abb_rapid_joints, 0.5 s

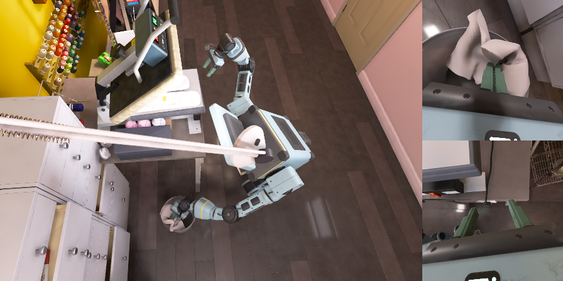R joints 120 129 -13 109 127 -110 13, 257 -514 917, 52 -7 -85, -13 -99 0, 62. L joints 105 5 -92 50 -152 52 105, 753 69 273, 58 6 -81, 47 -84 27, 2. Torso joints 26. Camera 727 413 1986, -24 -40 -88, -90 42 5
T_ROB_R: MoveAbsJ [120.1,128.7,-12.5,109.2,126.6,-109.7,12.6], vmax, fine, tool0;
T_ROB_R: g_MoveTo 62.0;
T_ROB_L: MoveAbsJ [105.3,5.2,-91.9,50.2,-151.7,51.7,105.0], vmax, fine, tool0;
T_ROB_L: g_MoveTo 2.3;
Set_torso [25.5];

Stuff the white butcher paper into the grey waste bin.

T_ROB_L: MoveAbsJ [103.3,11.0,-93.2,67.0,-157.5,58.9,111.0], vmax, fine, tool0;
T_ROB_L: g_MoveTo 5.5;
